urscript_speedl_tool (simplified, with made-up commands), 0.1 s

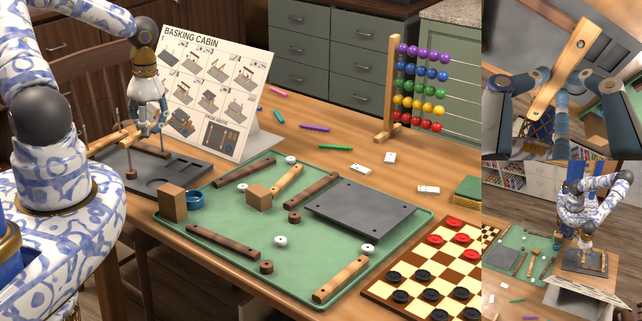R -261 717 1478, -6 100 1, 81 5 -58, 23, tips 0 -24 147, 13 9 146, -16 10 145. Base. Camera 840, -2 48 88, 100 4 0

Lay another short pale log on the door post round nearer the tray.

speedl(in_tool([0.001, 0.002, 0.042, 0.00, 0.00, 0.00]), a=5)
rq_move(242)
set_thumb([0.000, 0.000, 0.000])
set_index([0.000, 0.000, 0.000])
set_middle([0.000, 0.000, 0.000])
set_base([0.000, 0.000, 0.00])
